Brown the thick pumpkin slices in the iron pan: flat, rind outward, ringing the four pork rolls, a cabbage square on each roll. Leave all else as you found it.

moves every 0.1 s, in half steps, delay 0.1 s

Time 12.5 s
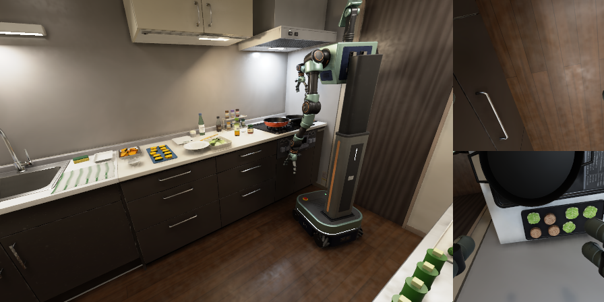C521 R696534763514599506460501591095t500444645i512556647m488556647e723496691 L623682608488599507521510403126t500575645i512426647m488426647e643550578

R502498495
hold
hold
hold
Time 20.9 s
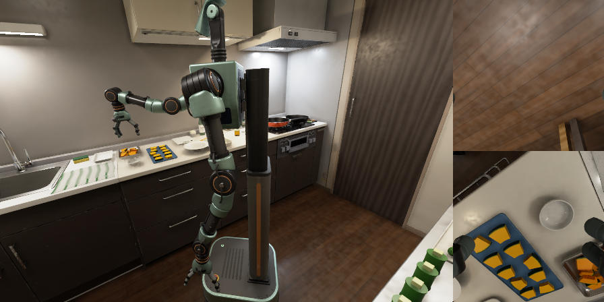C521 R342564521501599515400501500095t500444645i512556647m488556647e419526516 L455712391489599492597510479126t500575645i512426647m488426647e490580397

hold
R505500504500502500500t500501500i500499500m500499500
R506510520497510501500t500504500i500497500m500497500
R509522544492520503500t500512501i500491501m500491501
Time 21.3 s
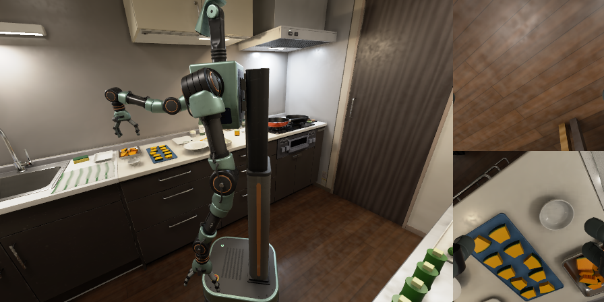C521 R343564521501599515400501500095t500444645i512556647m488556647e419526516 L455712391489599492597510479126t500575645i512426647m488426647e490580397

R517538578489534504500t500504500i500495500m500495500
R524552606487546505500i500495500m500495500
R533556616487550505500t500498500i500496500m500496500
R541554618489550506500t500504500i500495500m500495500
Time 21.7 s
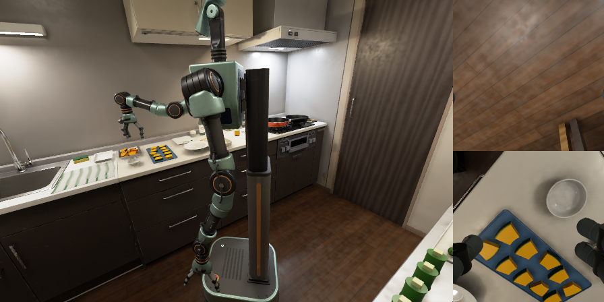C521 R345572536501600508403499525082t500450646i512549647m488549647e422534526 L455712391489599492597510479126t500575645i512426647m488426647e490580397

R551554615490552507500t500503500i500495500m500495500
R556550609493550506500t500507500i500495500m500495500
R561554607495548502500t500508500i500495500m500495500
R565558602497546503500t500506500i500495500m500495500
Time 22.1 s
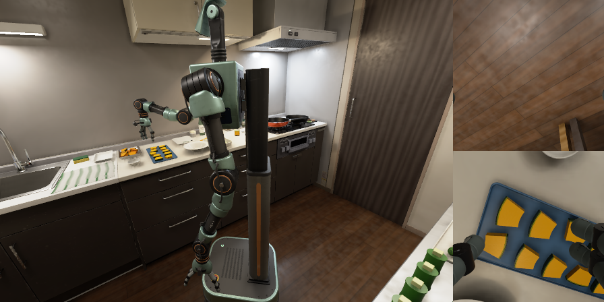C521 R355584561498600500420499560074t500453646i512544647m488544647e431547544 L455712391489599492597510479126t500575645i512426647m488426647e490580397

R568566586500542500500i500495500m500495500
R563572568501538498500t500504500i500495500m500495500
R548566539502528496500t500505500i500495500m500495500
R527550512502516496500t500505500i500495500m500495500
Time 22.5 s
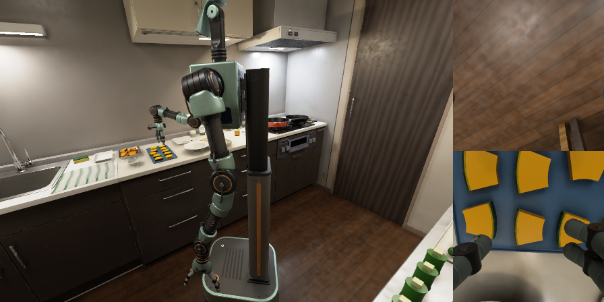C521 R369599581498600500444499583062t500459646i512538647m488538647e445555557 L455712392489599492597510479126t500575645i512426647m488426647e490580397

R513526501i500498500m500497500
R505506498t500512497i500490498m500490498
Rt500505499i500496499m500497499
Rt500499500i500501500m500501500
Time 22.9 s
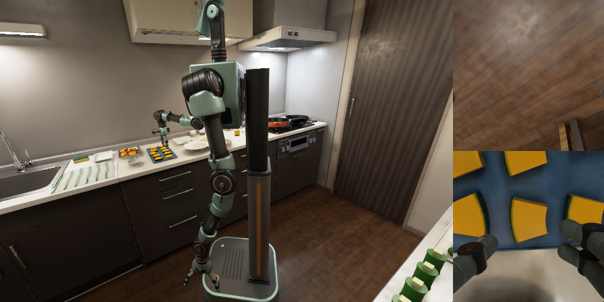C521 R373606583500600500450500586049t500466645i512533646m488532646e448558557 L455712391489599492597509479126t500575645i512426647m488426647e490580397

hold
hold
R499498497
hold
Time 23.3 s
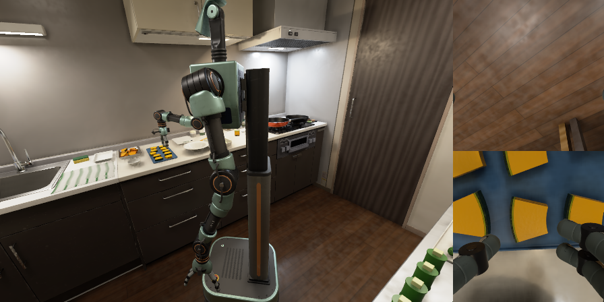C521 R373606583500600500449500586050t500466645i512533646m488533646e448558557 L455712391489599492597510479126t500575645i512426647m488426647e490580397

R501496498
hold
hold
hold
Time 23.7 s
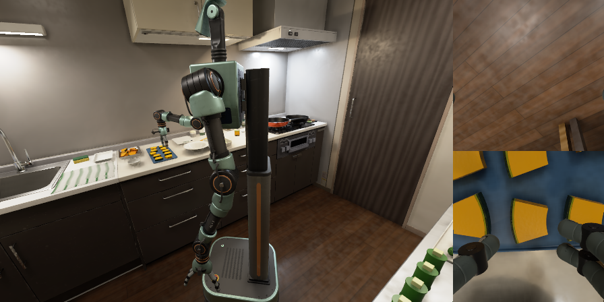C521 R373606583500600500449500586050t500466645i512533646m488533646e447558557 L455712391489599492597510479126t500575645i512426647m488426647e490580397

hold
hold
hold
hold
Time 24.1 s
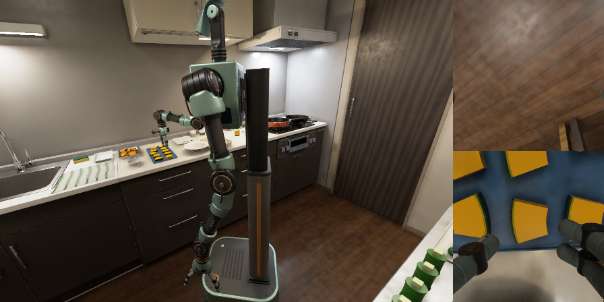C521 R373606583500600500449500586050t500466645i512533646m488533646e447558557 L455712391489599492597510479126t500575645i512426647m488426647e490580397

hold
hold
hold
hold
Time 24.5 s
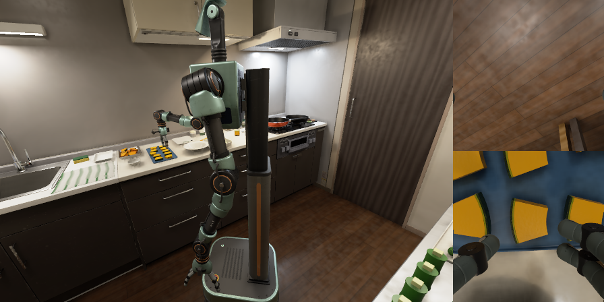C521 R373606583500600500449500586050t500466645i512533646m488533646e447558557 L455712391489599492597510479126t500575645i512426647m488426647e490580397

hold
hold
hold
hold
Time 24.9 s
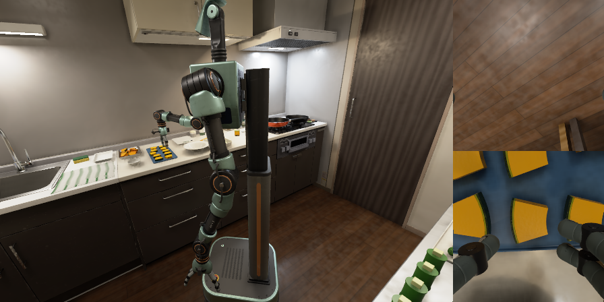C521 R373606583500600500449500586050t500466645i512533646m488533646e447558557 L455712391489599492597510479126t500575645i512426647m488426647e490580397

hold
hold
hold
hold
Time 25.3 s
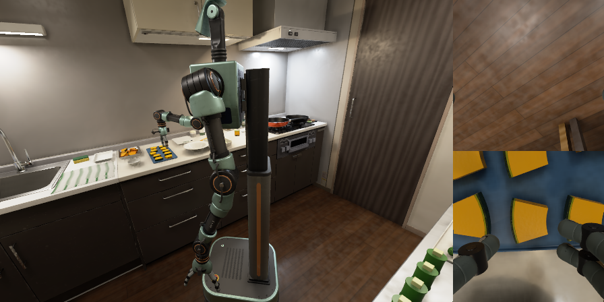C521 R373606583500600500449500586050t500466645i512533646m488533646e447558557 L455712391489599492597510479126t500575645i512426647m488426647e490580397

hold
R502516501
R502536501498500499500
R504546502
